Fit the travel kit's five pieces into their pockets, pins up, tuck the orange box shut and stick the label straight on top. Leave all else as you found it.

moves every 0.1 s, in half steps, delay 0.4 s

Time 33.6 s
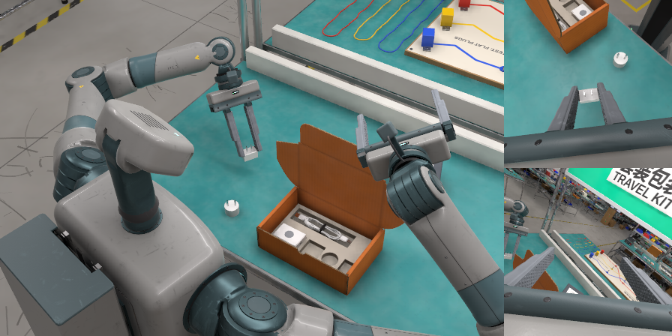C545 R560704499507519598593463501128e596750387 L487802570525582448409501458037e386759592

L547474380497462497500
L557478387497468497500
L572486395499476499500e614520512
L583490403499484499500e638522506
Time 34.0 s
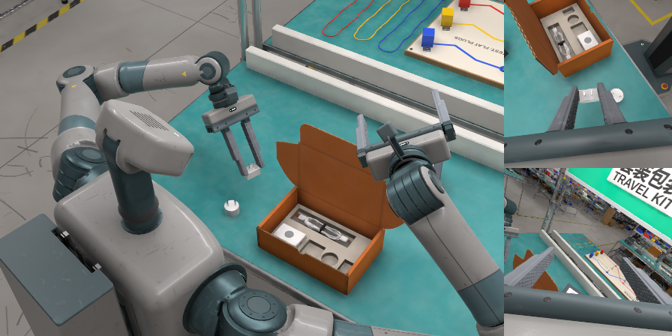C545 R560704499507519598593463501128e596750387 L491797549535582454420500440037e385758592

L595494408499490499500e651524500
L599496412499492499500e657526488
L601498413500492500500e660524478
L602498415e657520470
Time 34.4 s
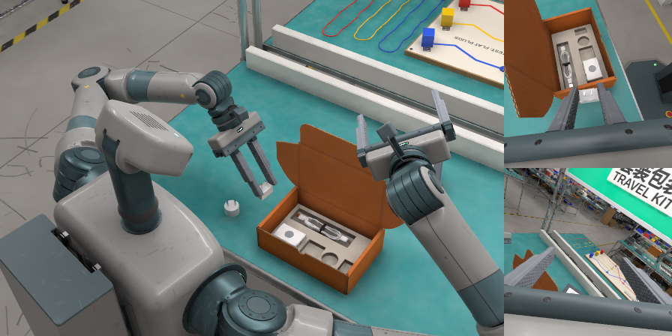C545 R560704499507519598593463501128e596750388 L501793530543581461432500426037e402761593

L602498415501494499500e652516460
L601500416500494497500e639516454
L591506421500494497500e622514452
L580516430500494497500
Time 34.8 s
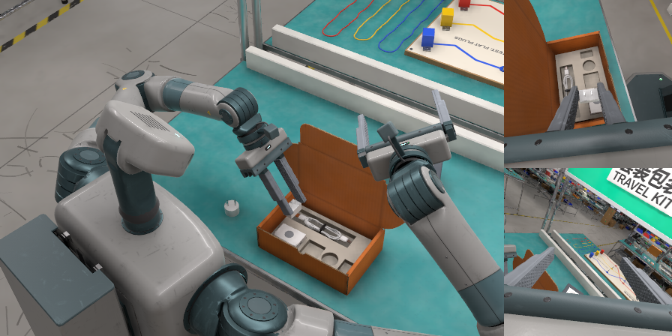C545 R561704499507519598593463501128e596750388 L518793515545581462436500423037e430765591

L560530443
L541544458
L520558472499498499500
L505566486
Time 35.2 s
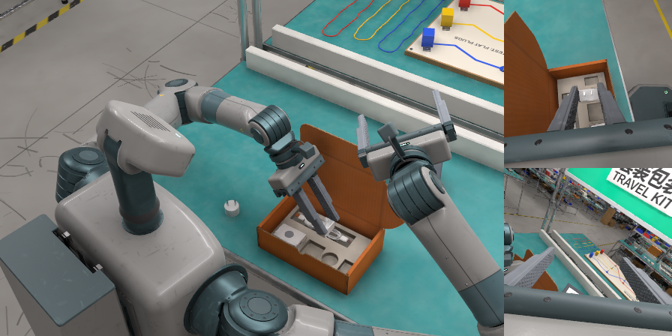C545 R561704499507519598593463500128e596750388 L535794501546581464438500421037e452767582

L497562492
L494554495
L494534497
L496516499
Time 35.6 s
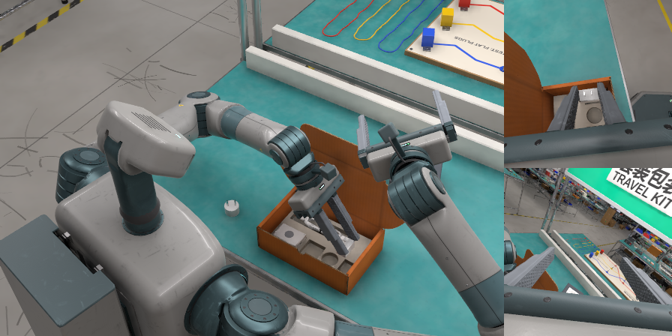C545 R561704498507519598593463501128e596750388 L543802493547581465440500420037e457774577

hold
hold
hold
hold
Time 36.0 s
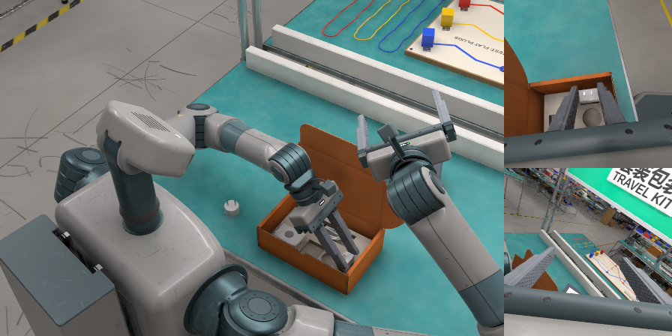C545 R561704499507519598593463501128e596750388 L542811493547581465440500420037e455779576

L497498500
L496498502
hold
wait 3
L499502501
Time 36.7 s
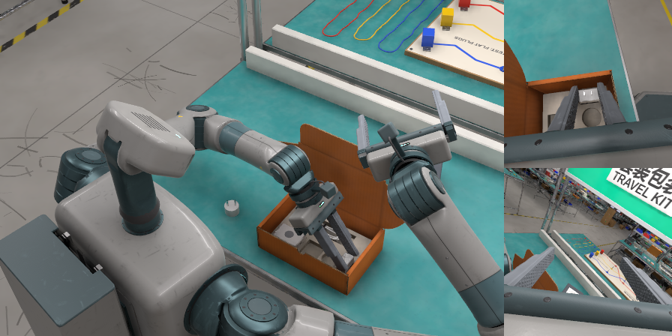C545 R561704498507519598593463501128e596750388 L542811493547581465440500420037e455780576

L500504500500500497500
L500508500
L500510500
L499512501499500499500
L499514501
L497514500
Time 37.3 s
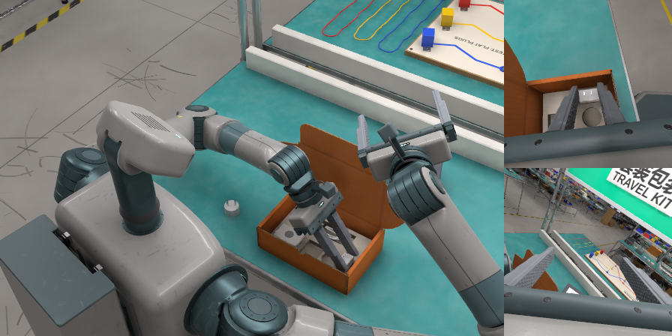C545 R561704498507519598593463501128e596750388 L542812493548580464440500420037e454780576

L497512500
L497508500
L497504500
hold
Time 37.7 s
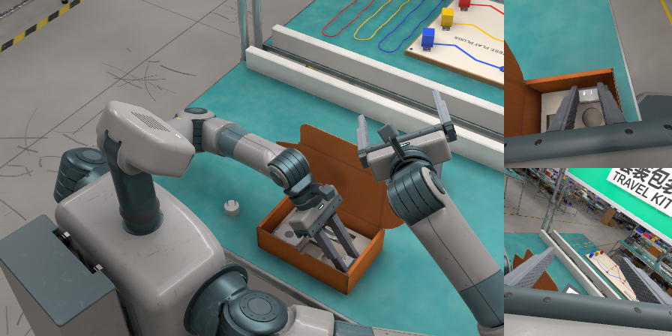C545 R561704498507519598593463501128e596750388 L543814493548580464440500420037e453782576

hold
L497500500500500500510
L497500500500500500509
hold
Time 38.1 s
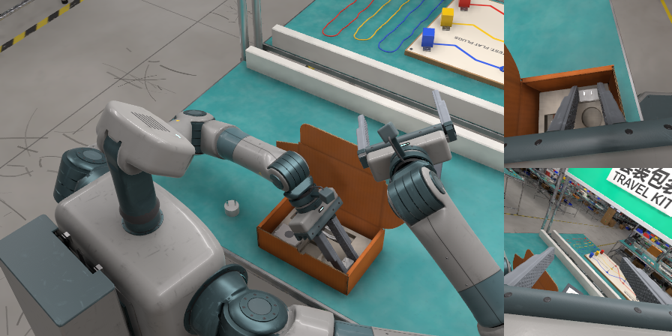C545 R561704498507519598593463501128e596750388 L543816493548580464440500420037e452783575

hold
L497490500
L497476500
L497456503
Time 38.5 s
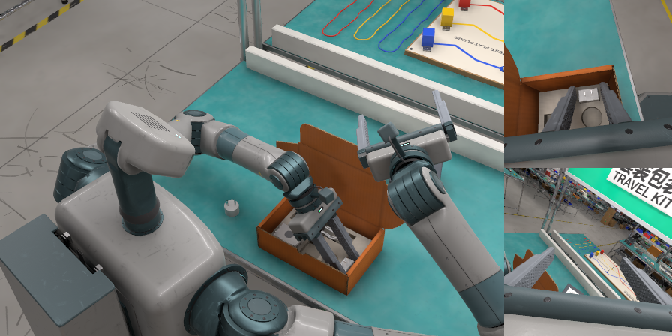C545 R561704499507519598593463501128e596750388 L543816493548580464440500420046e452783575

L493438507
L480428519
L463428534500498500500
L442440552500496500500e447450544
L421456566501494501500
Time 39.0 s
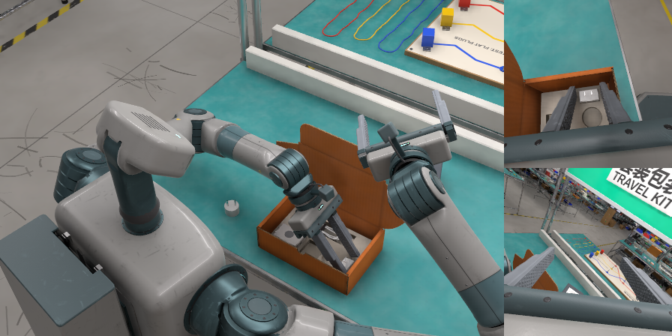C545 R561704499507519598593463501128e596750388 L543812493548580464440500420046e454780577

L404472575
L395486580501496501500
L392494583500496503500
L389502583502494504500
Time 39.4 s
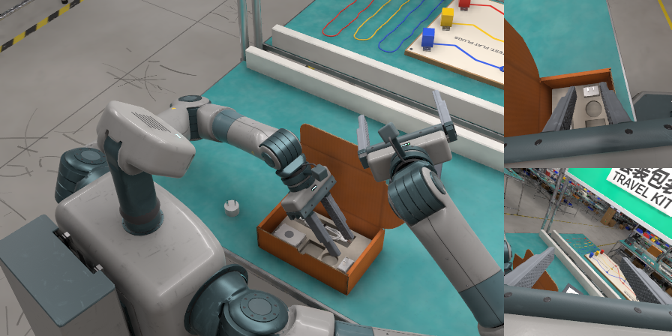C545 R561704498507519598593464501128e596750388 L536800500549580465441500419046e446772583

L389504583502494504500
L389508583502494504500e338464515
L389508583503496506500
L389510583503496506500
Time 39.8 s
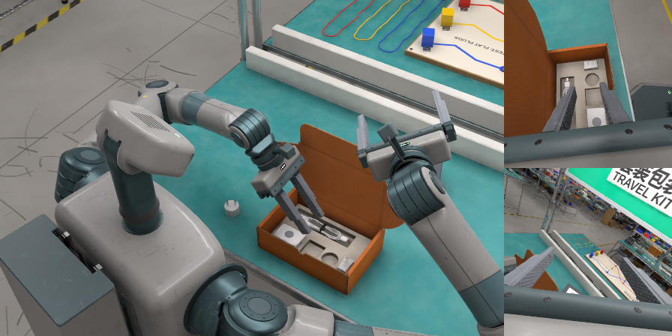C545 R561704499507519598593463501128e596750387 L519798514549581467444501417046e422768591

L386510580503494506500
L386514577503490506500
L387516573503488506500
L393520567503486506500
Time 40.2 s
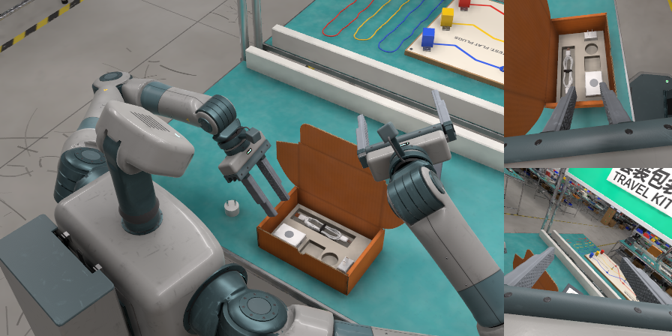C545 R560704499507519598593463501128e596750388 L500799528548582470447500415046e394761592

L402522557503486506500
L419520545503488506500
L442514531502492504500
L468506517
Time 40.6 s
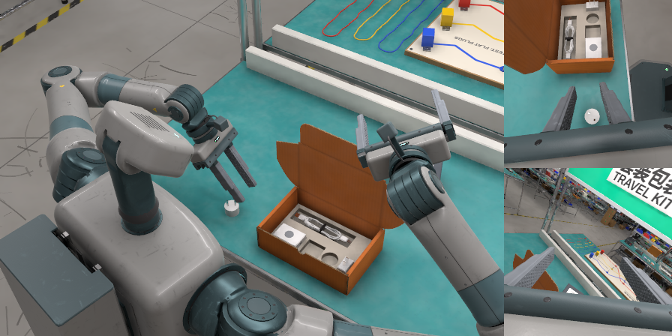C545 R560704499507519598593463501128e596750388 L481802542548584474452500412046e366752586

hold
hold
hold
hold
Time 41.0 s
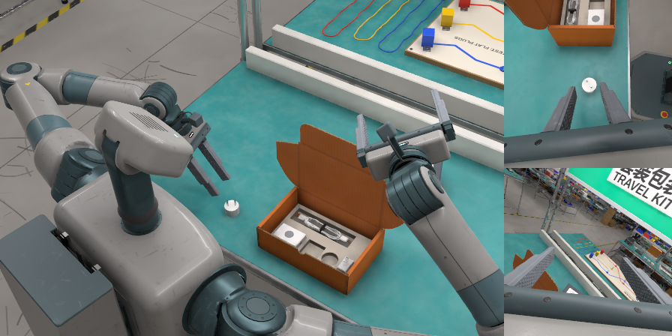C545 R560704499507519598593463501128e596750388 L467805549547585478457500409046e352745580

hold
hold
L501500496
hold
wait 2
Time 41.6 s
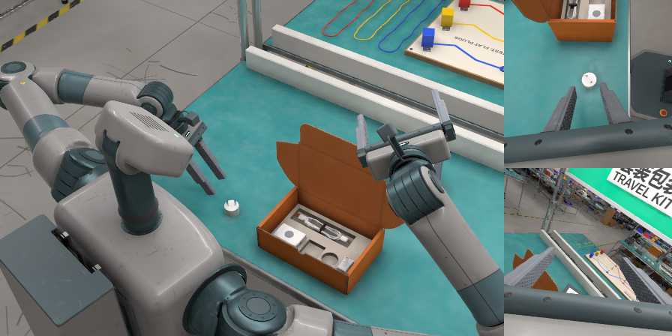C545 R560704499507519598593463501128e596750388 L467805550547586478458500409046e352744580

L510510492500498500517
L522524485
L534540477
L539548476
L536550479e550542519
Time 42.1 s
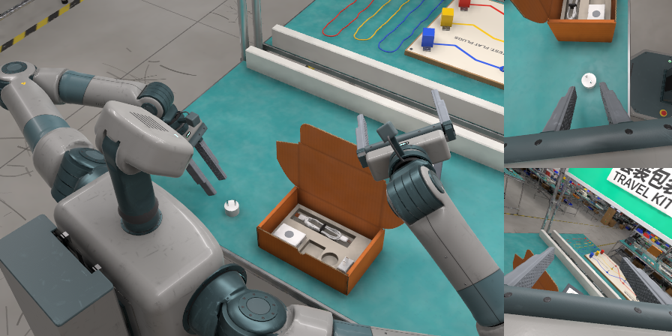C545 R560704499507519598593463501128e596750388 L467806550547586478458500409046e352745580

L529548483e542536514
L516538488
L510528492
L503516497
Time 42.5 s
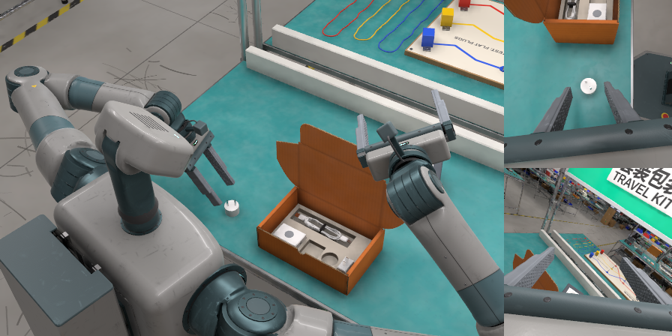C545 R560704499507519598593463501128e596750388 L473812546547586478458500409063e360753583

hold
hold
hold
L499498499500500500462
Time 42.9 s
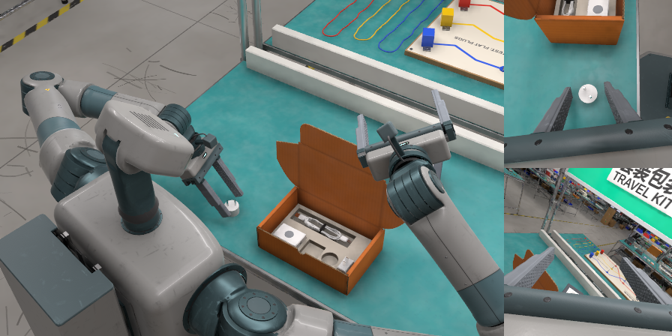C545 R560704499507519598593463501128e596750388 L476819545547586479458500409063e363756584

hold
hold
hold
L500496497
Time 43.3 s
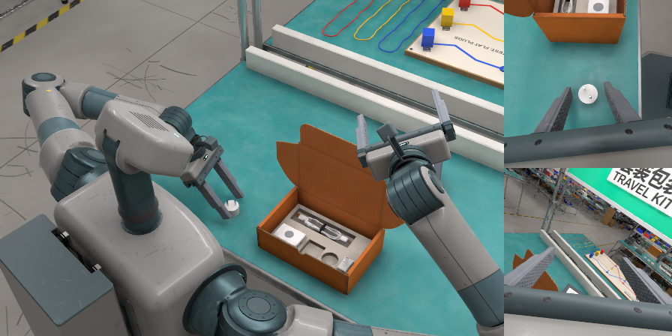C545 R560704499507519598593463501128e596750388 L476820545547586479458500409048e363757584

L500482497
L504462496500502500500
L515442489500504500500
L532432480500508500500
L555426469500512500500
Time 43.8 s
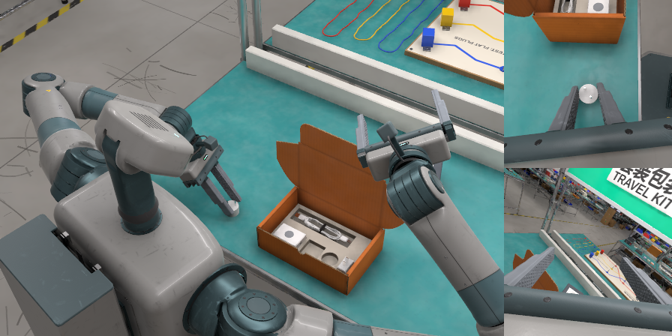C545 R560704499507519598593463501128e596750388 L476819545547586478459500409035e363756584

L574426457500516500500
L592432446500518500500
L600440437501520499500
L606450429501518499500e675514524
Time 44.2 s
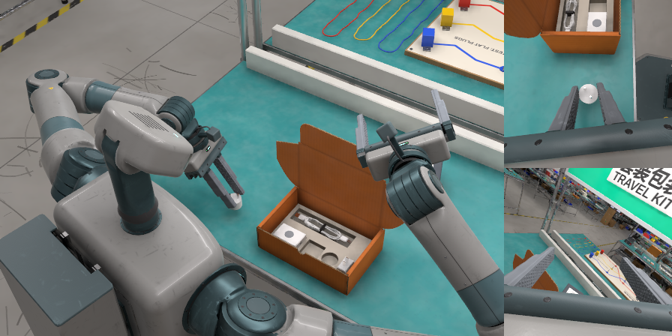C545 R560704499507519598593463501128e596750388 L481809542546586477455500411035e370756587

L605460423501514499500
L605472414500508500500
L603482410500506500500
L603488407
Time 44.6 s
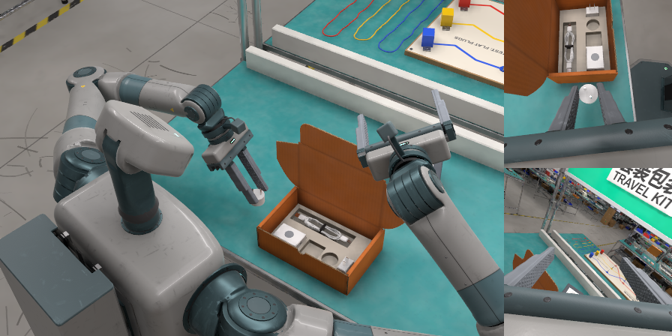C545 R561704499507519598593463501128e596750388 L497798532543586472445500416035e397760593

L602492409
L595498413500502497500e641508458
L586508421
L564526436500502497500
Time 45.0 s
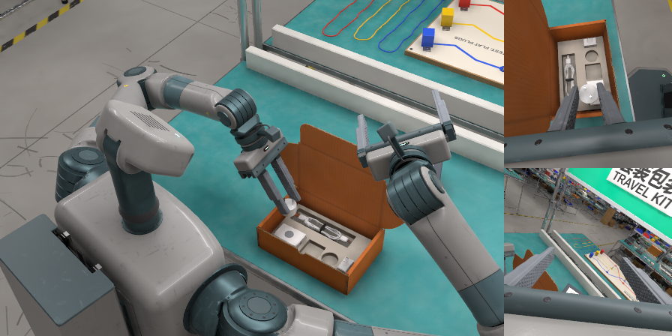C545 R561704499507519598593463500128e596750388 L516795517541586470441500419035e428762592

L543544453
L521560471
L505568483
L497564492
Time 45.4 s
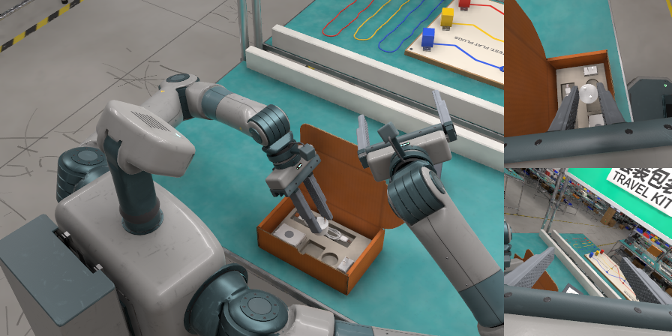C545 R561704498507519598593463500128e596750388 L531796503541586470440500420035e450764584

L494554495
L494532497
hold
L497502500500502500500
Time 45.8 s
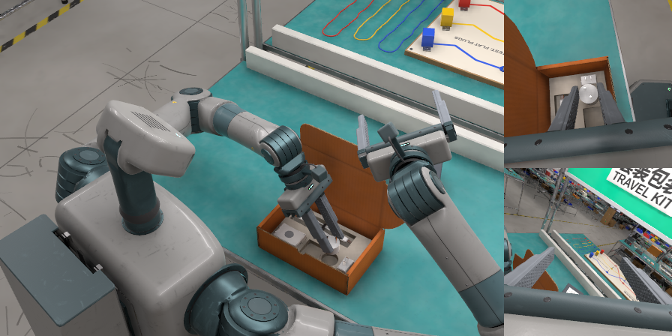C545 R561704499507519598593463501128e596750388 L534807499542586469440500420035e452772581

hold
hold
L497498500
hold
